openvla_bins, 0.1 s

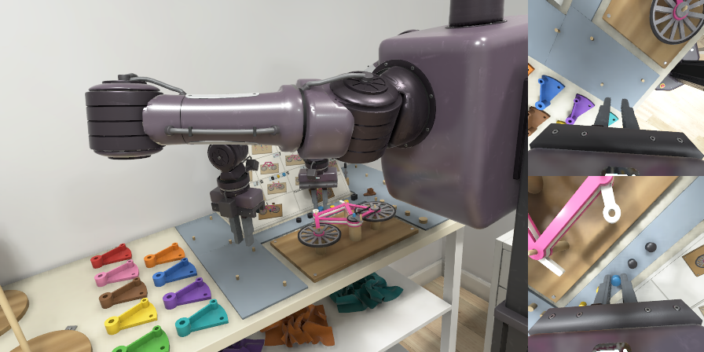R 173 94 1183, 13 92 37, -97 4 23, 17. L -45 140 868, 13 92 37, 85 9 -53, 19. Base. Camera 1376, -13 -92 -37

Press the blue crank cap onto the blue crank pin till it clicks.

128 124 126 128 128 128 0 128 128 128 128 128 128 44 128 128 128
